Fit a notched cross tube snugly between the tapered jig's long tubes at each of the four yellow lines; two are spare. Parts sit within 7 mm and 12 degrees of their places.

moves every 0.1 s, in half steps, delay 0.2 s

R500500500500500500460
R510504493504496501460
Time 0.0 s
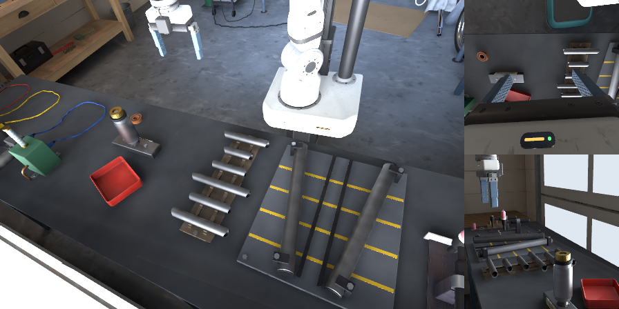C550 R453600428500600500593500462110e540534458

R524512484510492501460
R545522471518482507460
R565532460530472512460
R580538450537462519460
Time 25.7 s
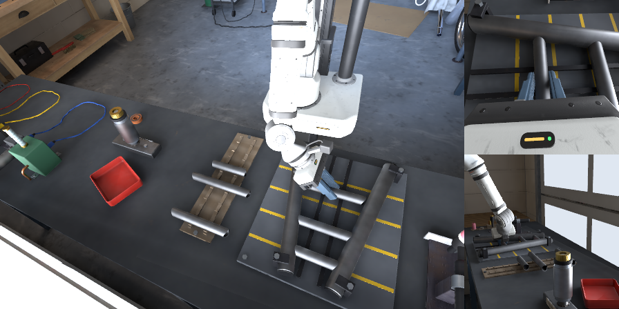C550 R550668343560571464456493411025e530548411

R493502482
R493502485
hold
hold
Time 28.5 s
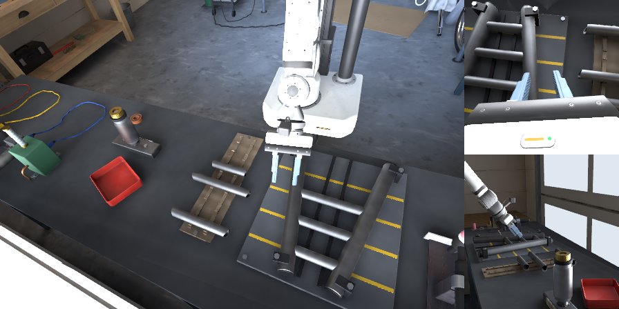C550 R514652347479580444406500535041e541536441

R463500509493566499500
R459500510492572500500
R458500512487574502500
R459500513484574504500
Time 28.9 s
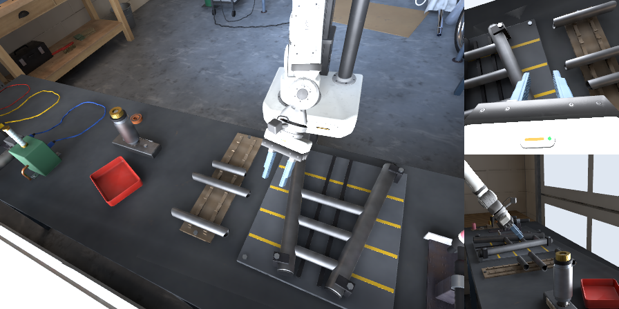C550 R507652349457578455430503572041e542537436

R461500514485574507500
R462500513483574511500
R463502514483574514500
R463502514483568514500
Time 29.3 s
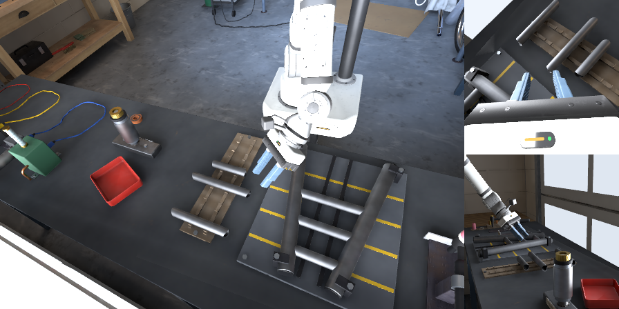C550 R499652351437573474472510596041e543539428

R463502514485560516500
R465502516489548514500
R468504513492538511500
R468504510494526509500
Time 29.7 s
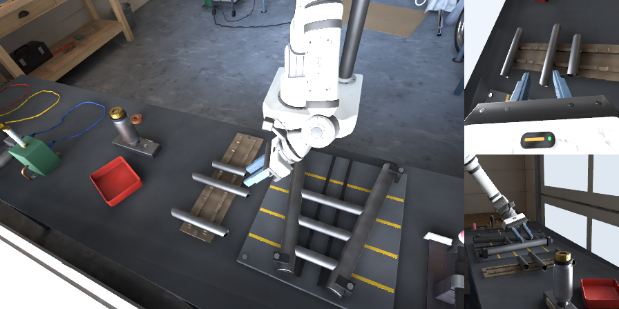C550 R490652355423563505525523594041e541546412

R469504509496516504500
R477502506499508501500
hold
hold
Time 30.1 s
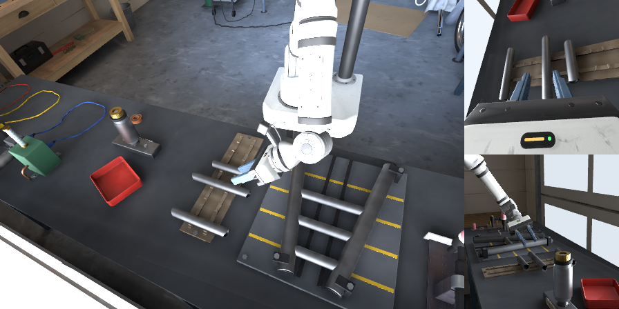C550 R483653357421560516540528587041e538549408

hold
R486518506503500491500
R472536512504500482500
R461550514505500477500
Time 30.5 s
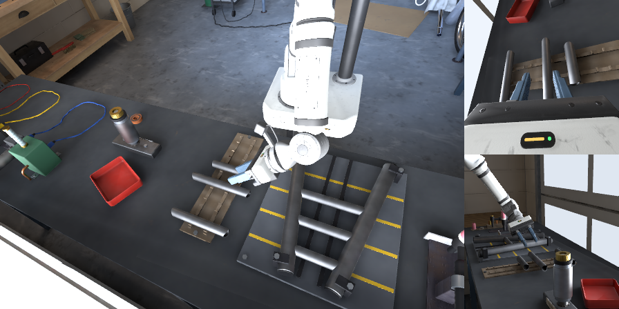C550 R483653357422560517540528587041e537549408

R458552515505500477500
R461546512504500484500
R468536510
R476526507
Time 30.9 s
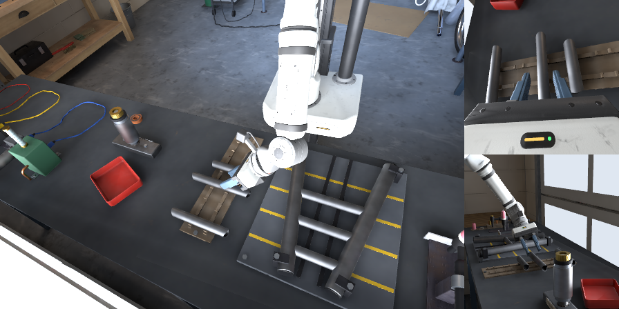C550 R474664360432571520544517588041e530552405

R483518506
R489510503
hold
hold
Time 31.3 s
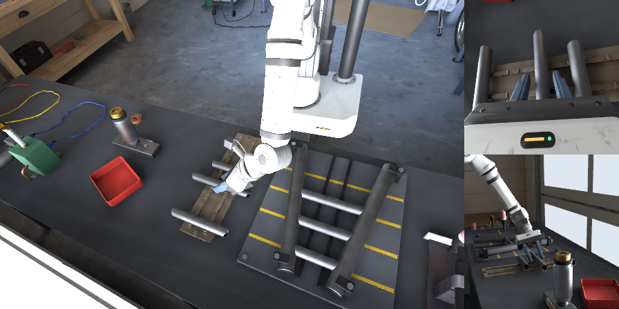C550 R469669361433572520544516588041e527554403

hold
R501498501500500500474
hold
R500500500
hold
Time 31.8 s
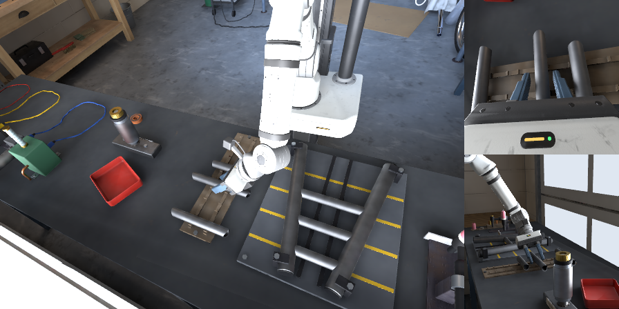C550 R469669362433572520544517588033e527554404

hold
hold
R500486500
R500460500
R510434501
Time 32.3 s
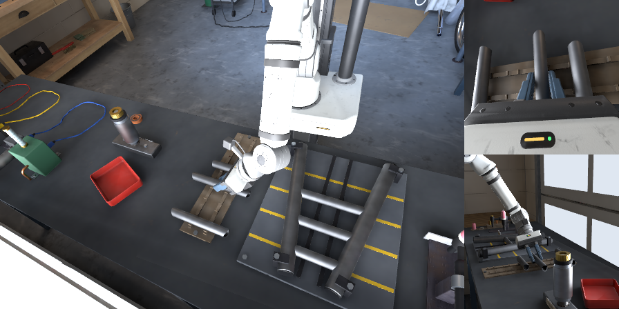C550 R469669362433572520544517588025e527554403

R524418504499500501500
R547426504499500504500
R574452508499500510500
R593478508497500514500
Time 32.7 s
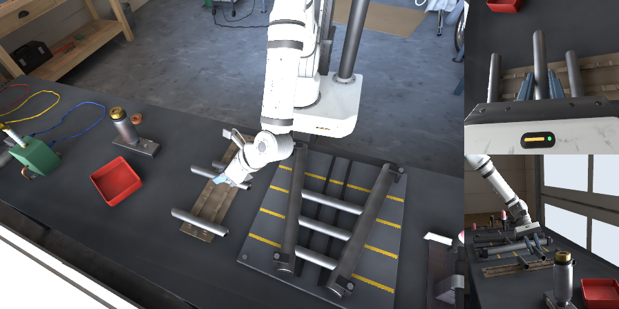C550 R473655362433572519544518588025e532546414

R603490509496500518500
R605496510496500521500
R606500512496500518500
R608502510497500511500
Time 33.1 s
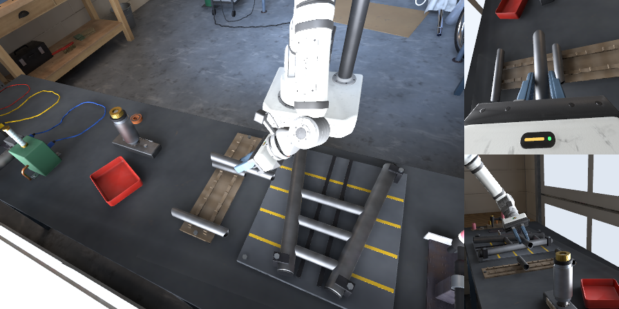C550 R493650364425563518541525588025e544545416

R609504512500500506500
R610506513500500500500
R612508512500500494500
R612508512503502489500
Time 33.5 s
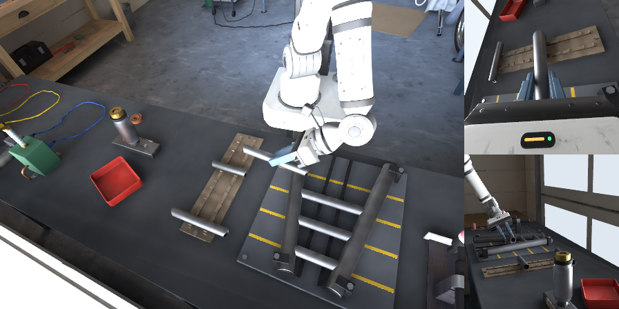C550 R516651366420557516539529588025e555545415

R612512512506502483500
R612512512504500479500
R612512512504500479500
R599512510504500482500
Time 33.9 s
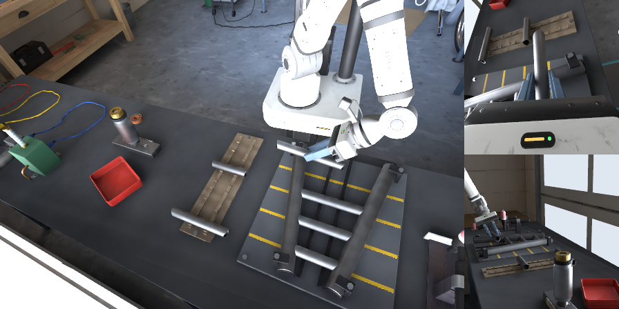C550 R540653369425564518541524588025e563545417

R576510508503500486500
R547506504
R521502501
R504502499501500499500
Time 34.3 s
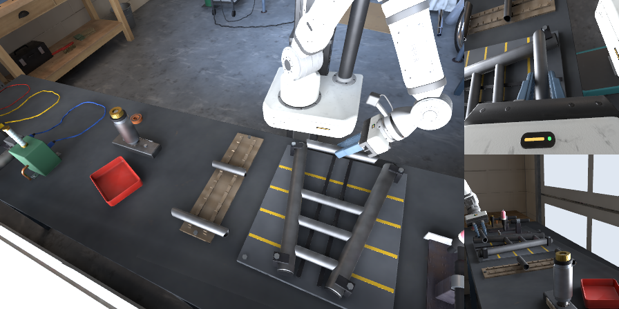C550 R559655371433572519543517588025e568546418

hold
hold
R496518499
R490540496499500501500
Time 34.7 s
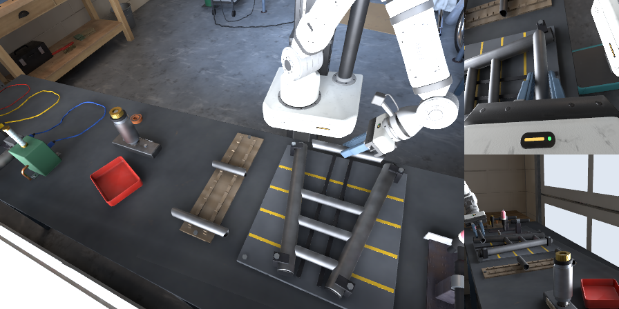C550 R560655371434573519544516589025e568546417

R490550493
R493550493
R493540487
R488526477
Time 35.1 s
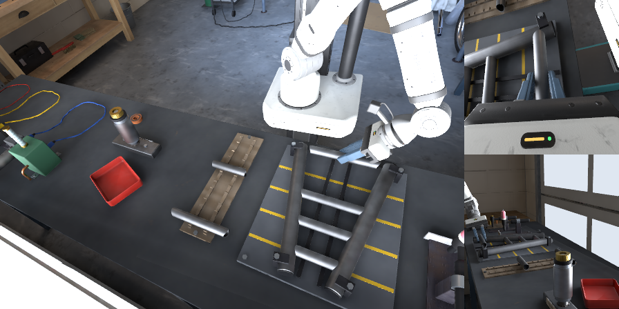C550 R558664370433572519544517588025e571551411

R484512468
R481502462
R481502462500500500500
R483502466
